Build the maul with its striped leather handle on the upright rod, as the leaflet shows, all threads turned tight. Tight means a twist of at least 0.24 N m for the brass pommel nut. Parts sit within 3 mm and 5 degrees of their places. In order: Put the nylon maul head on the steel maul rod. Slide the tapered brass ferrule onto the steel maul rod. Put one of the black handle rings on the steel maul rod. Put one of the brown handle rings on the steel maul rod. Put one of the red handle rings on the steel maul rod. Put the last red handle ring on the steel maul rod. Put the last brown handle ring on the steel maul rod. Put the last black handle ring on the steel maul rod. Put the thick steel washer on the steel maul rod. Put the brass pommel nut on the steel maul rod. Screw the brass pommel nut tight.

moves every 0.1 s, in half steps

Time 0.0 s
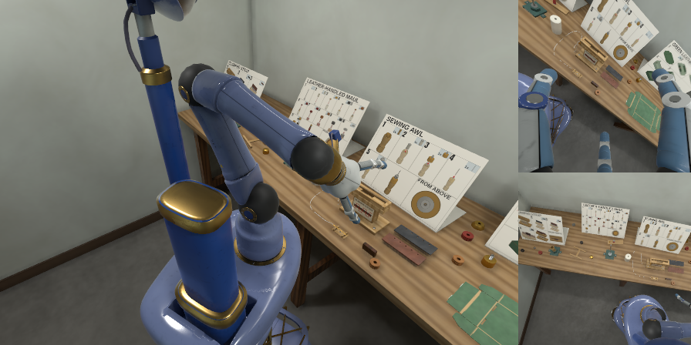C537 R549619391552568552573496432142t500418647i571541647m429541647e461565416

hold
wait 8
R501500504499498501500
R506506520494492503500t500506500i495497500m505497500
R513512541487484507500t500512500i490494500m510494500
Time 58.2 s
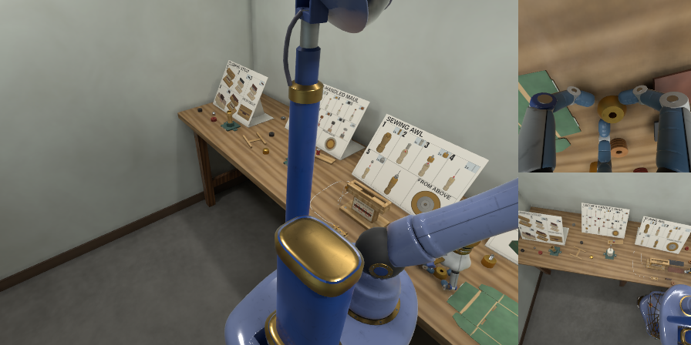C537 R635716392500600502516498599040t500477632i526515633m473515632e623586347

hold
Rt500502500
hold
hold
Rt500501500
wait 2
Rt500501500
hold
Rt500498500i497498499m503499499
Rt500501499i493496497m507497498
Rt500503497i490494495m510495496
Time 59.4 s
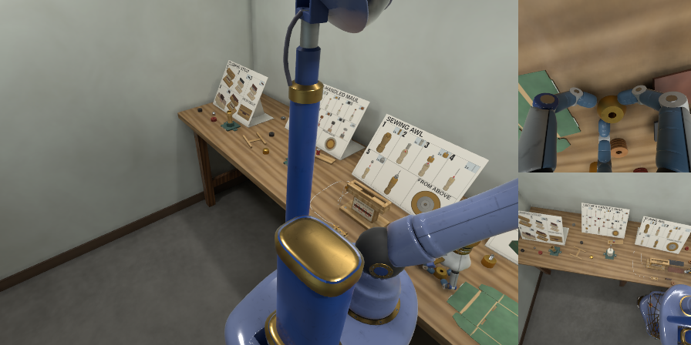C537 R635716392500600502516498599036t500480631i525513632m474514632e623586347

hold
hold
Rt500501500
hold
R500492500
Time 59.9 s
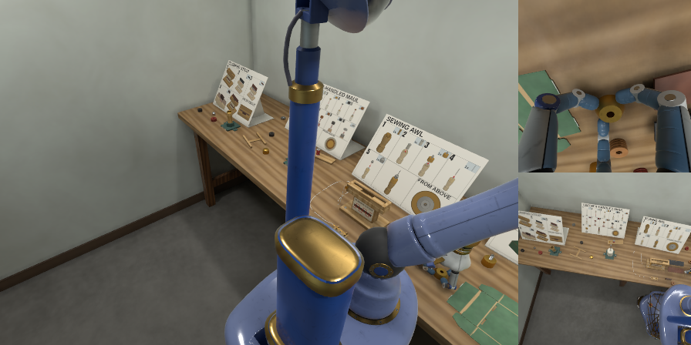C537 R635716392500600502516498599033t500482630i525510632m474512632e623586347

R500484500
R500480500
R500482500
R500488500
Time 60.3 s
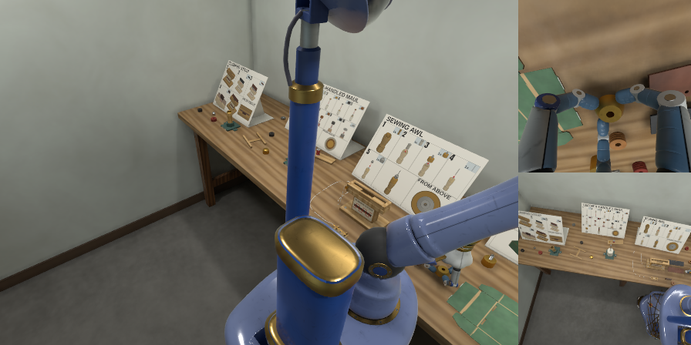C537 R635712392500600501516499599033t500482630i525510632m474512632e621584346

R500494500
hold
hold
R500484500
R500466500
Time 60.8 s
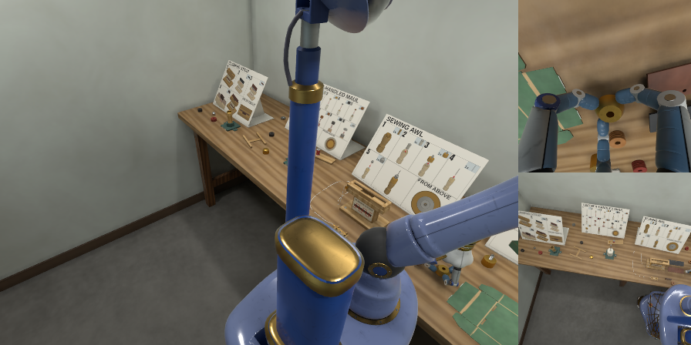C537 R635711392500600501516498599033t500482630i525510632m474512632e619583345

R500448500
R500434500i491499496e458472475
R500420500e446466469
R500412500e439464473
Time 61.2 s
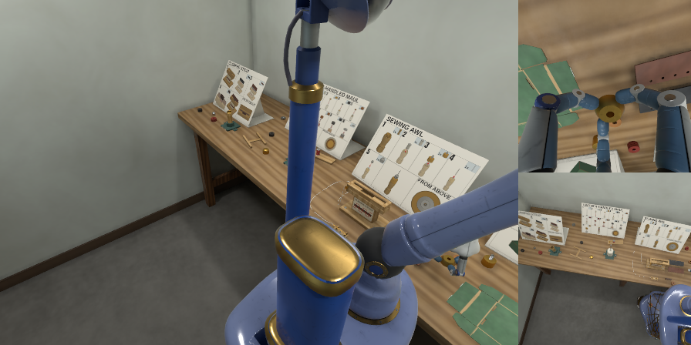C537 R635697392501600501516499599033t500482630i525510632m474512632e610576341

R501410501e438466477
R501416501
R501434499
R501454499
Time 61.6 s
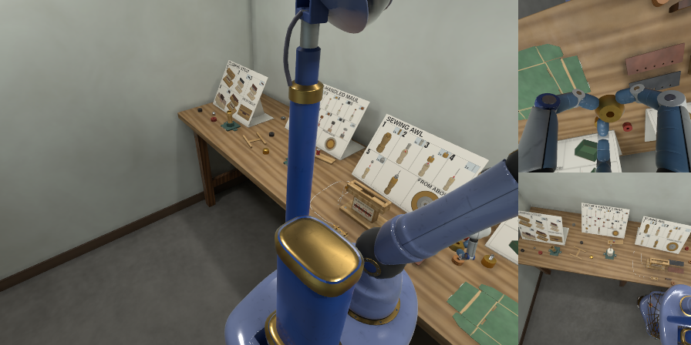C537 R635680392501600501516499599033t500482630i525510632m474512632e598569337

R503476500
hold
hold
R500498500
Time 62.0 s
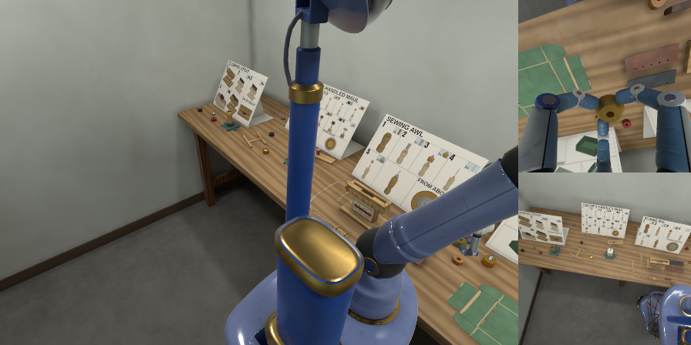C537 R635678392500600501516499599033t500482630i525510632m474512632e596569337

hold
hold
B498504500
B494511499
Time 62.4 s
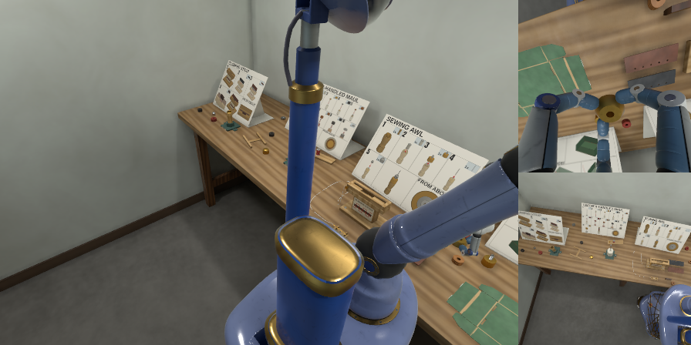C537 R635678392500600501516499599033t500482630i525510632m474512632e595569337

B489520499
B485527499
Rm510499496 B481532499
B479535499
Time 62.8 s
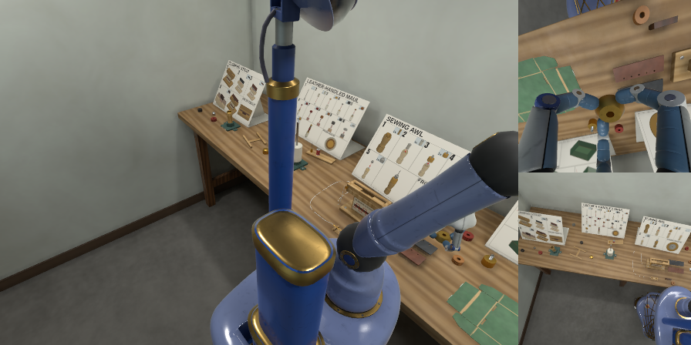C537 R624677397500600501517499599033t500482630i525510632m474512632e584569342

B479538499
B479538499
B480536500
B482531500
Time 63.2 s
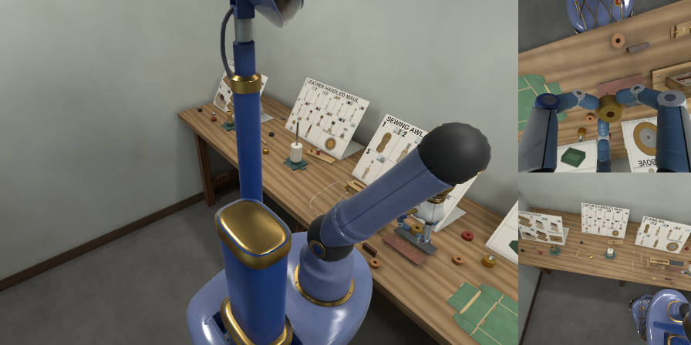C537 R607677404500600501517499599033t500482630i525510632m474513632e568569349

B486525499
B490518499
B494510500
B498505500
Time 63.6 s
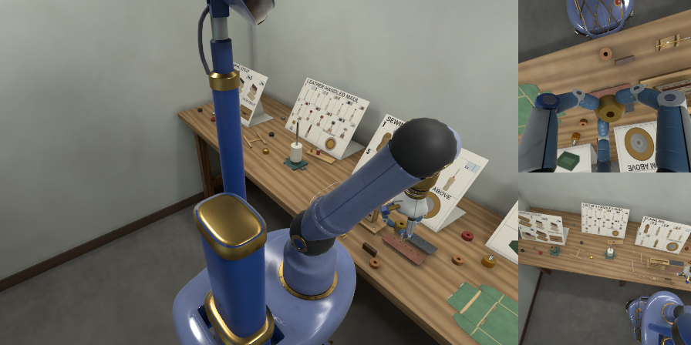C537 R599677408500600501517499599033t500482630i525510632m474513632e560569353

B500506500
B500512500
B500519500
B501525499
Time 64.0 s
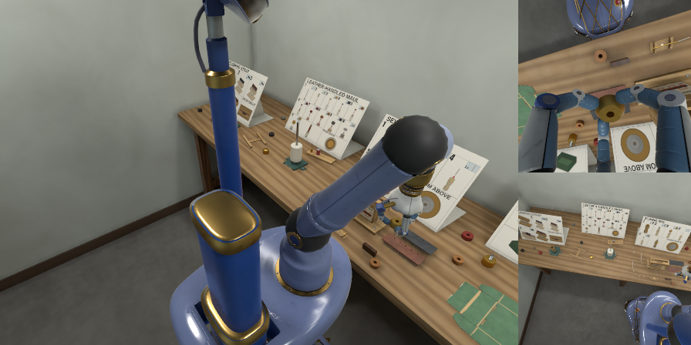C537 R596677411500600501517499599033t500482630i525510632m474513632e557569356

B501530499
Ri491499497 B500536499
B500541499
B501545499
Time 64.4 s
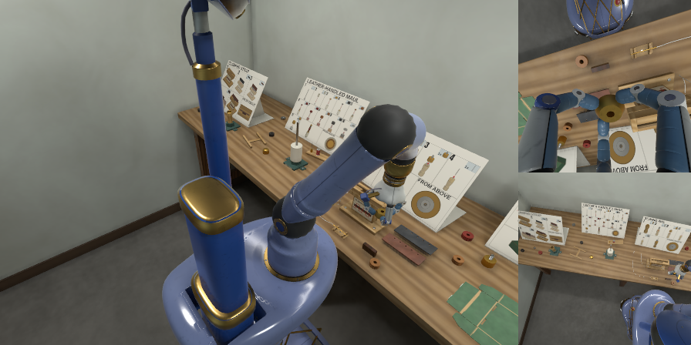C537 R588677423500600501517499598033t500482630i526511632m475513632e548569368

Ri490499496m509497496 B501549499
B500553499
B500556499
B501557498
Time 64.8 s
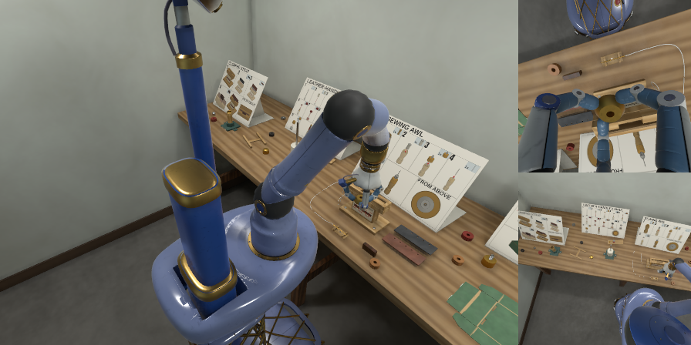C537 R575677441500600501518499598033t500482630i525511632m474512632e536569386

B501558498
B500558499
B500558499
B500557499
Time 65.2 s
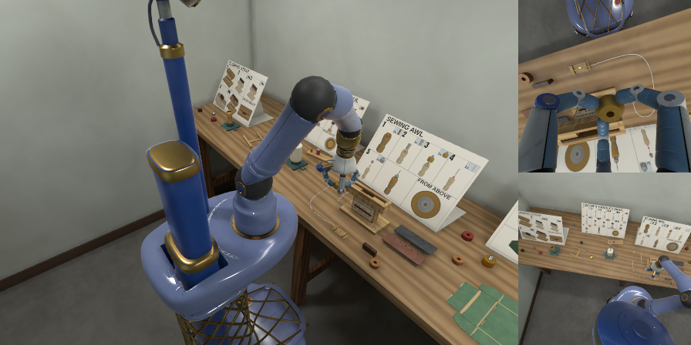C537 R561677460500600501518499598033t500482630i525511632m474512632e522569406

B501556499
B501553499
Rm509498496 B500549498
B500545499
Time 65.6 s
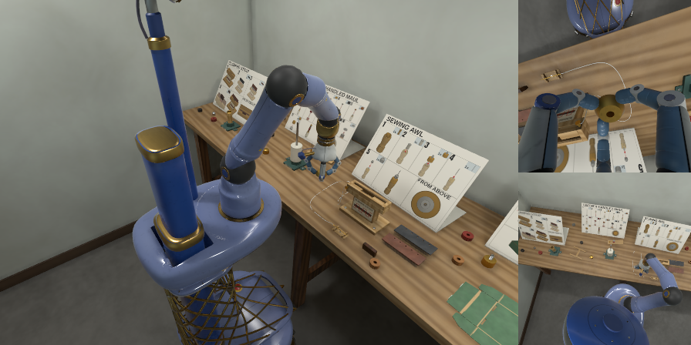C537 R549677479500600501518499598033t500482630i525511632m474512632e509569424

Ri491498496 B500541499
B500536499
B500530499
B501525500
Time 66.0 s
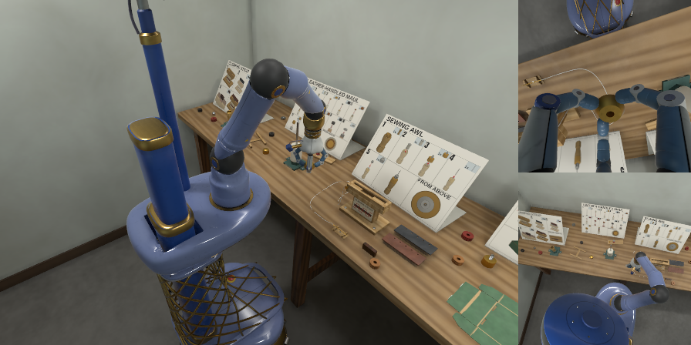C537 R540677491500600501519499598033t500482630i525510632m474512632e500569436

B501519500
B500512500
B499505500
hold
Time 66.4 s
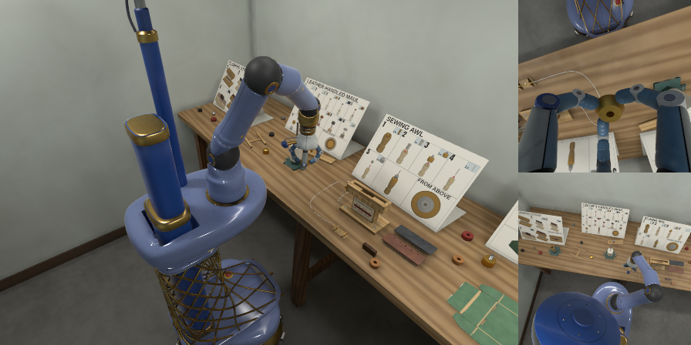C537 R537677495500600501519499598033t500482630i525510632m474512632e497569441

hold
hold
R503486514500504500500
R506470531500508500500
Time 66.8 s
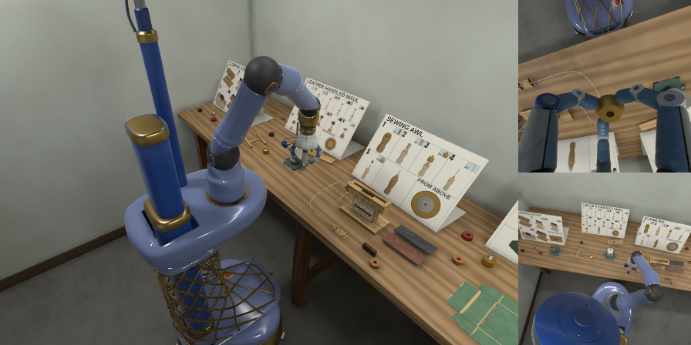C537 R537677496500600501520499598033t500482630i525510632m474512632e497569442

R508452551500512500500
R513440564500518500500
R514434574500524500500
R514432579500528500500
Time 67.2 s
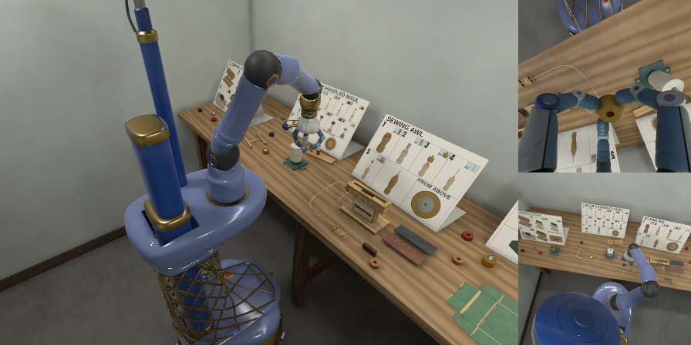C537 R540665509501600501532499595033t500482630i525510632m474512632e496567449

R516436583500530500500
R517442585500530500500e530508547
R518454592500530500500e542516551
R520468596500530500500e548524559
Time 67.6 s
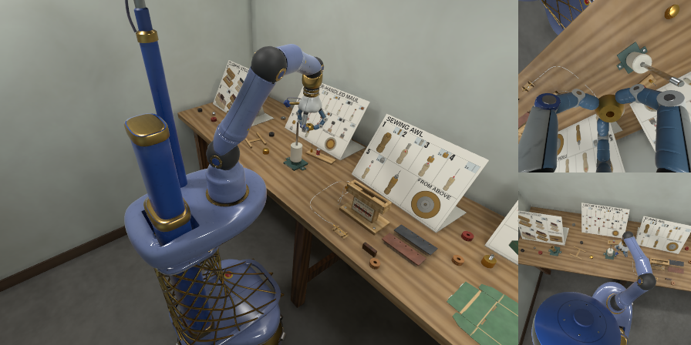C537 R543653527501600500552499585033t500482630i525510632m474512632e502568460

R517484596501526499500e548528565
R517496588501522499500m510499496
R513500566501514499500
R508502545501508499500
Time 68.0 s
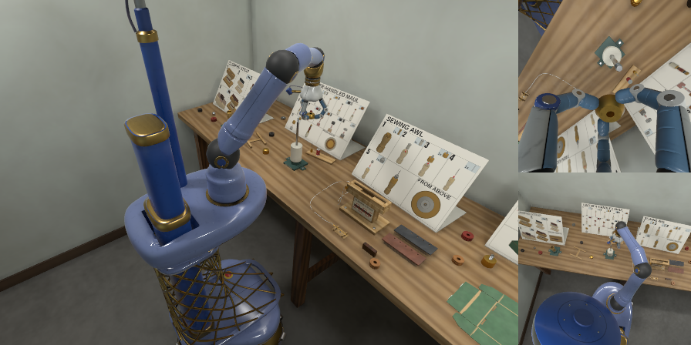C537 R546651545500600500565500576033t500482630i525510632m474513632e511574473

R504500521m509498496
hold
hold
hold
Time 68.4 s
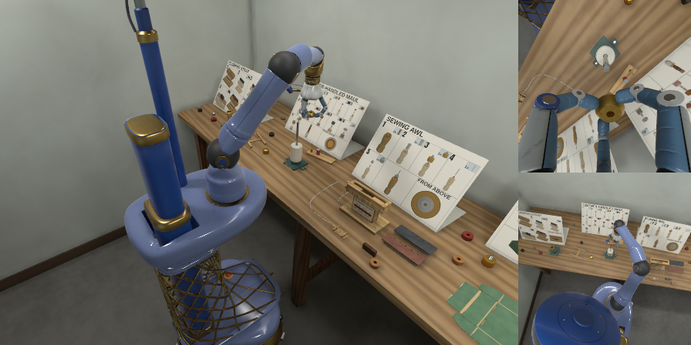C537 R547651548501600501566499575033t500482630i525510632m474513632e512575475

Ri490499496
hold
hold
R499498501
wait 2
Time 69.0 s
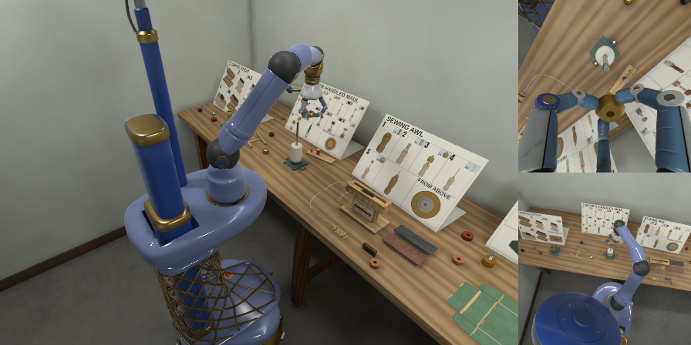C537 R547651548501600501566499575033t500482630i525510632m474513632e512575475

hold
R480502500
R459502504500498500500
R446502506
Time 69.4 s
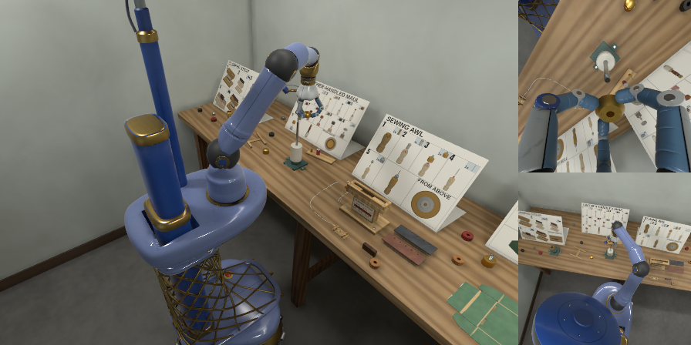C537 R541651549501600501566499576033t500482630i525510632m474513632e510574475

R446504506501498501500i490500496
R458508503
R473510501501498501500
R490514501
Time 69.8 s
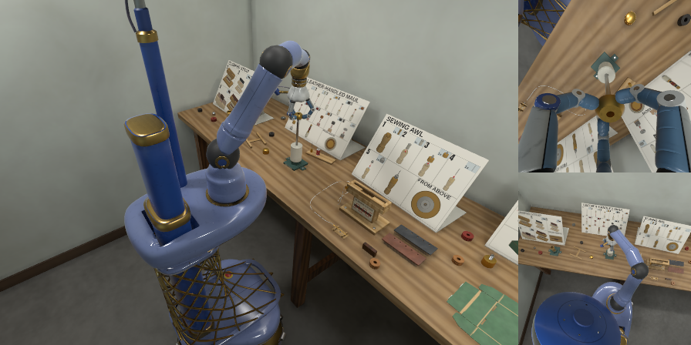C537 R534653549501600502565498576033t500482630i525510632m474512632e506571474

R499516501
R500516500
R499516499e511508500
hold
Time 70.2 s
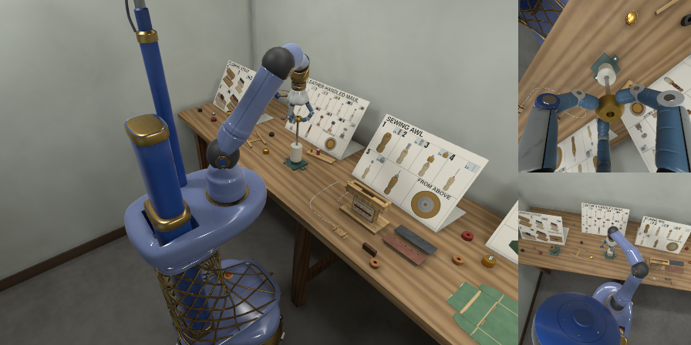C537 R533657550500600502565499576033t500482630i525511632m474512632e508572475

hold
R500498500500500500500
hold
R501502499
R500516500
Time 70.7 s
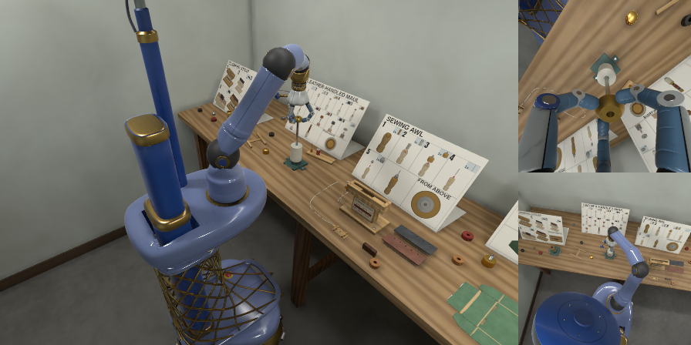C537 R534657550500600502565499576033t500482630i525511632m474512632e509572475

R500532500i491499496
R500542500501500499500
R499542499504500496500
R499534499511500489500
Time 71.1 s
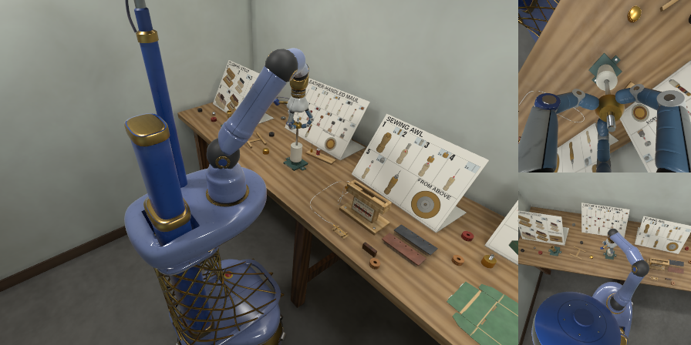C537 R534666550501600503565497576033t500482630i525510632m474512632e510574476

R499526499521500482500
R499522496527500479500
R499522496528500477500
R500524497528500475500m509498496
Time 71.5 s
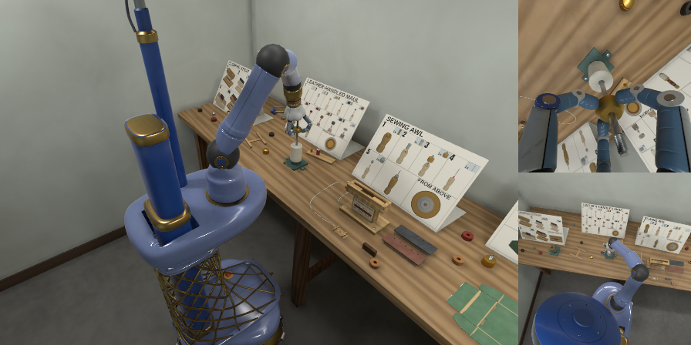C537 R534671550516597519563475574033t500483630i525510632m474512632e503569472

R499526499527500476500
R497534500523500483500
R499542499514500489500m509498496
R499550499e501506538
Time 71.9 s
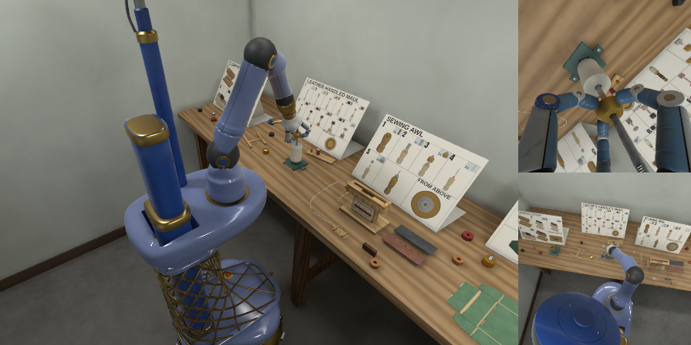C537 R534678550528590534558456569033t500483630i525510632m474512632e495565475

R499552499
R500544497
R499530499
R499514499
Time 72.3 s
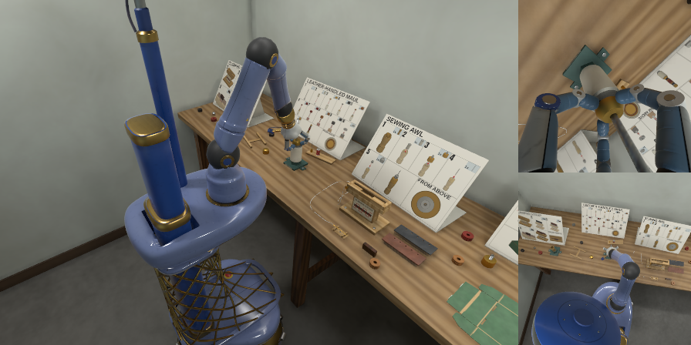C537 R534687550528590534558455569032t500484629i525511632m474512632e496567483

hold
Rt500497503
Ri490498495
Rt500498503i493498497m507498497
Rt500500501i497499499m503499499
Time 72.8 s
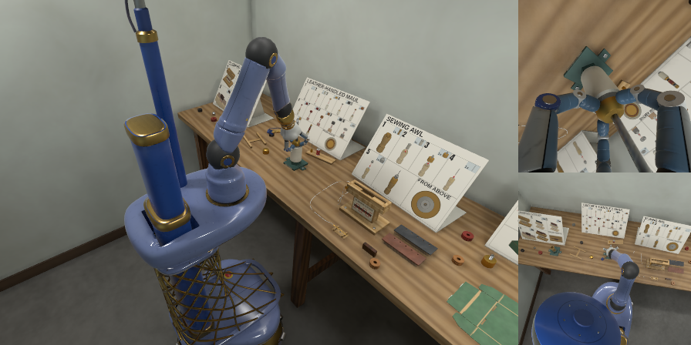C537 R534688550528590534558456569032t500484627i525511632m474512632e496567483

Rt500499500i501500500m499500500
Ri501501500m499501500
Rt500497501i502501500m498501500
Rt500497501i503502500m497502501
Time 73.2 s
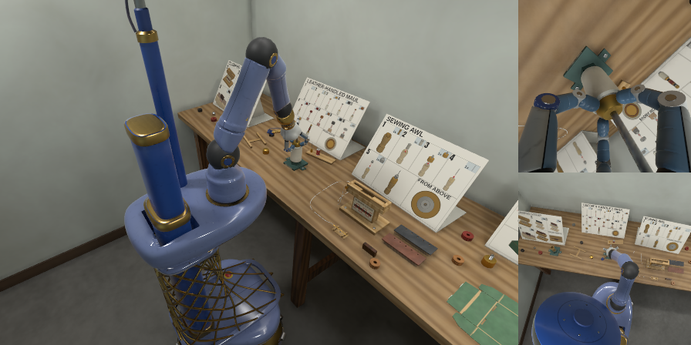C537 R534688550528590534558456569034t500483627i526512632m473513632e496567484

Rt500491503i505503503m495503505
Rt500484509i507506507m493506509
Rt500479510i504505505m496505506
Rm500502501
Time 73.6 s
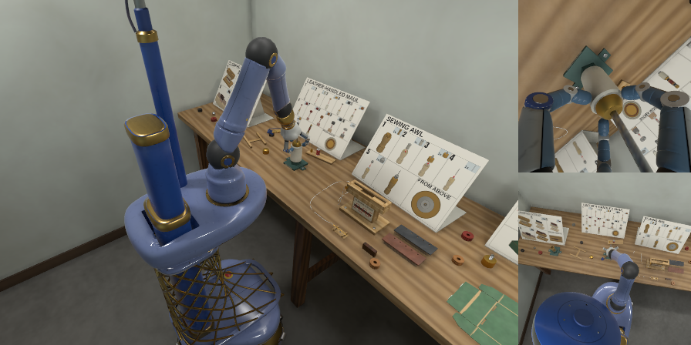C537 R534688550529590534558455569056t500468635i532517638m466518640e496567484

Rt500496502
Rt500502500
Rt500502501
R500498500
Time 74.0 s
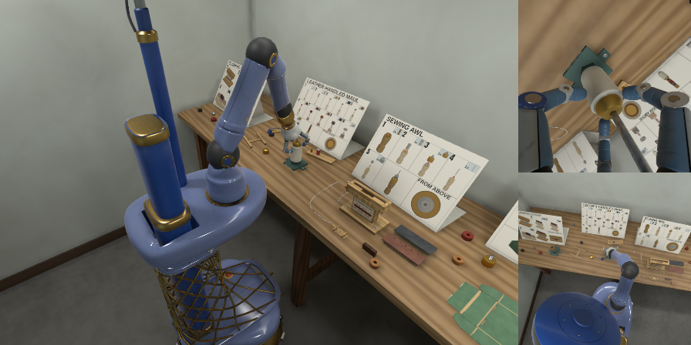C537 R534688550529590534558455569057t500464638i532518638m468518638e496567484

hold
hold
R500498500
hold
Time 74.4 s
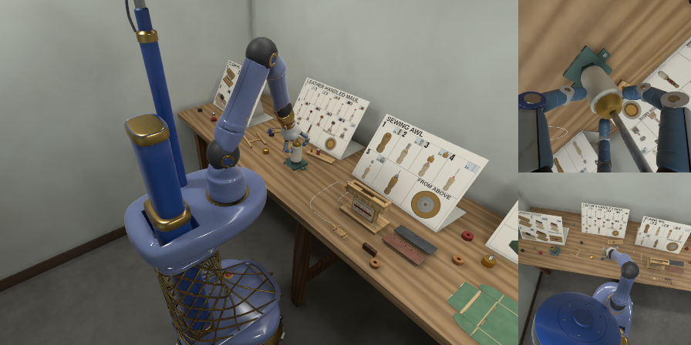C537 R534688550529590534558455569057t500463639i532518638m468518638e496567483

hold
hold
Re493498507
Re480496517
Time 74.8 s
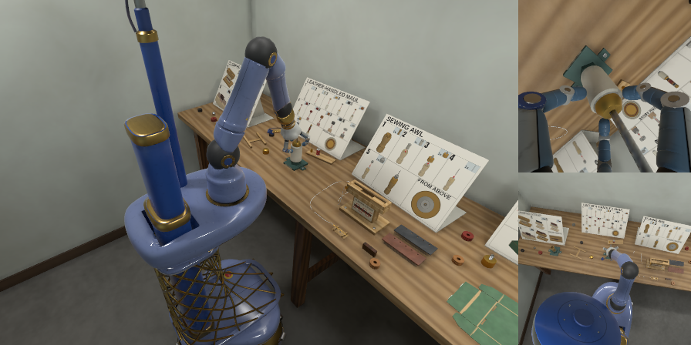C537 R534688550528590534558456569057t500463639i532518638m468518638e496567484

R500500500e472496523
Re473496521
Re479498518
Re483498514
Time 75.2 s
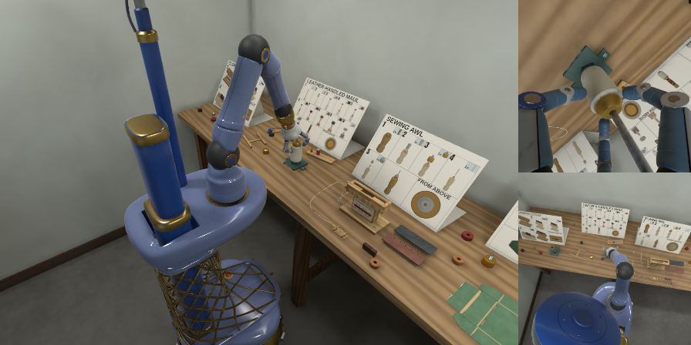C537 R534688550528590534558455569057t500463639i532518638m468518638e490566488

Re486498511
R501500499e487498510
Re490500510
R499494499t500502497i496499495m504499495
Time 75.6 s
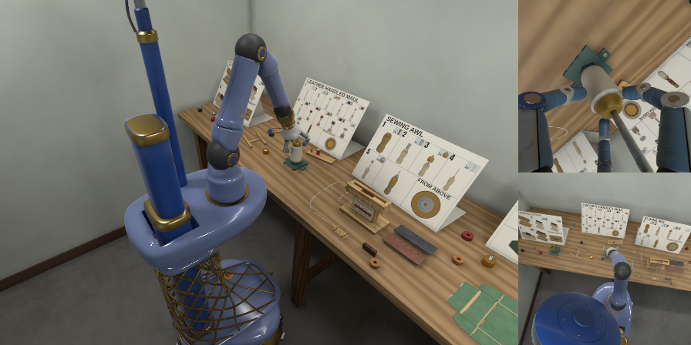C537 R534688550528590534558455569057t500463638i532518638m468518638e488566490

R496476493t500505494i495498495m504498494e483488480
R487460482m504498496
R469454463i496498498m504498498
R451456448t500501499i496498499m504498499
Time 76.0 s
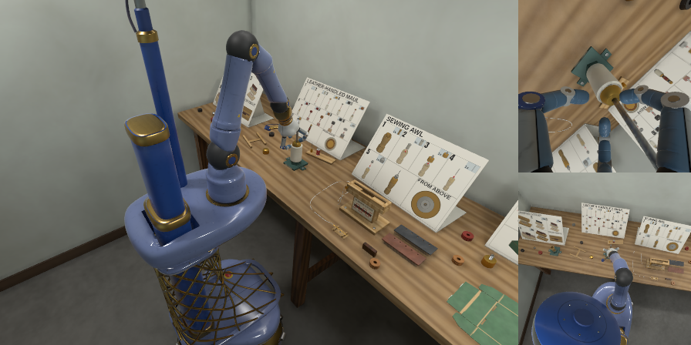C537 R530680544529589535557455568046t500468633i526515633m474515633e482562483

R435460438t500501500i496498500m504498500
R432466452501506504500t500502500
R446478503504526516500t500503500i499499500m501499500
R465492555506542525500t500503500
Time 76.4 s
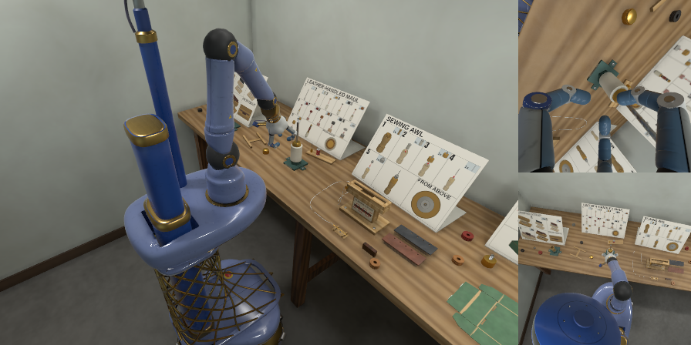C537 R517673540527590534568457560040t500471633i524514633m476514633e468558472

R482502586507550530500
R489504596507554530500t500502500
R490504598507554530500
R491506599508552528500e554526562
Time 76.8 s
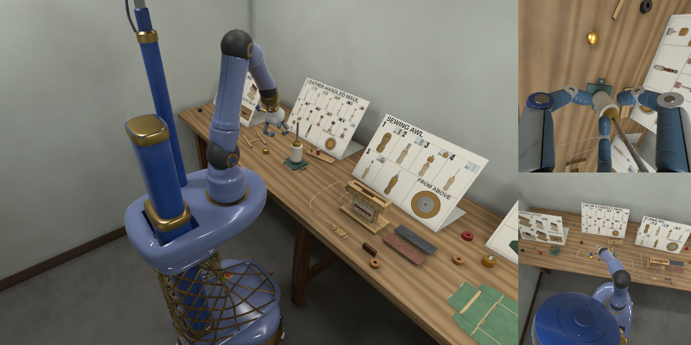C537 R514674560519594529593473526038t500473633i524514633m476514633e478562483

R491506602510550527500
R490504609510548524500
R489506613507546521500
R490506612507548518500
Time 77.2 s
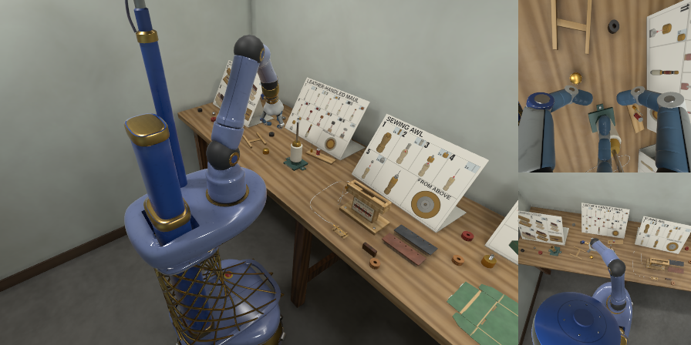C537 R512676582513595528599489491038t500473633i524513633m476514633e486569498

R491504607507552518500
R491504602506556520500
R493508595506556520500
R493516589506556520500
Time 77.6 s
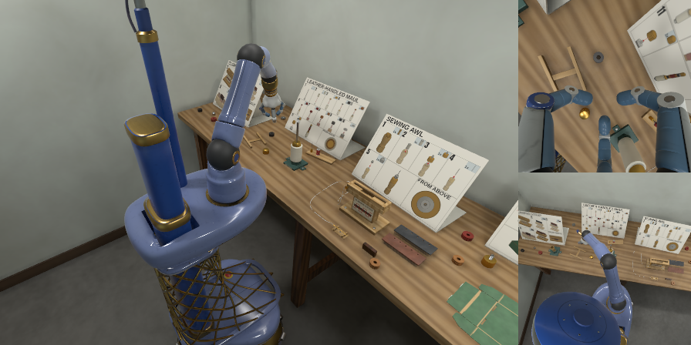C537 R510677603510596526588504453038t500473633i524513633m476514633e487579515

R493530586507558518500
R494548579506550517500
R496568566504530510500
R497582548503512503500
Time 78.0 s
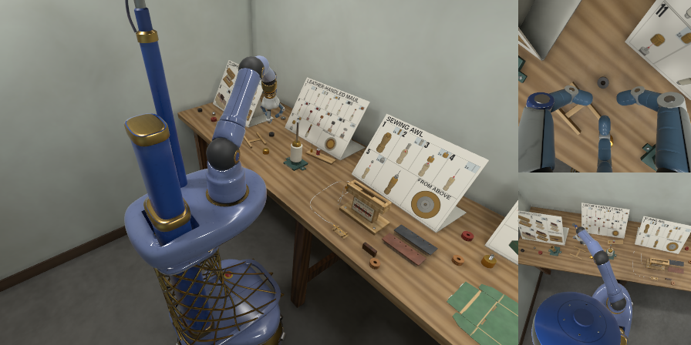C537 R509689619507597525570513429038t500473633i524513633m476513633e487594529

R499590530
R499586516
R503568506
R503544500
